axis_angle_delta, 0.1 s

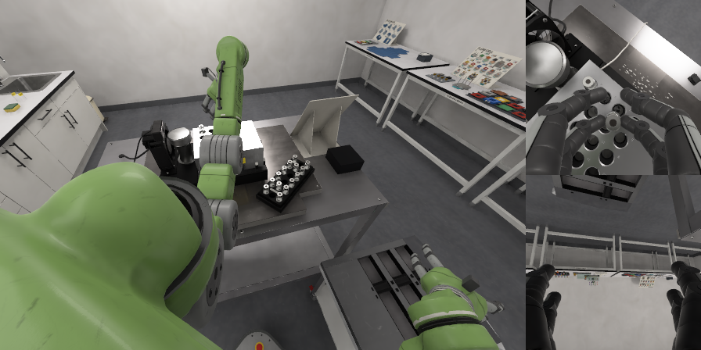R 500 -168 1178, 79 -22 -57, 27 96 0, 126, tips 18 -74 147, 18 74 147, -18 74 147, -18 -74 147. L 506 679 1286, -6 49 -87, 99 12 0, 14, tips 18 15 146, 18 -15 147, -18 -16 147, -18 16 147. Base. Head 42 46. Camera 93 57 1684, 52 46 -72, 67 -74 0

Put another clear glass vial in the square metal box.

right position: 0.0 -0.1 0.0; rotation: -0.18 0.86 -0.47 0.1; thumb: 0.0 0.0 0.0; index: 0.0 0.0 0.0; middle: 0.0 0.0 0.0; ring: 0.0 0.0 0.0
left position: -1.6 2.4 -1.0; rotation: 0.17 -0.02 0.99 3.5; gripper: 1.4; thumb: 0.0 0.0 0.0; index: 0.0 0.0 -0.1; middle: 0.0 0.5 -0.2; ring: 0.0 -0.6 -0.2
base: 0.0 0.0 0.0
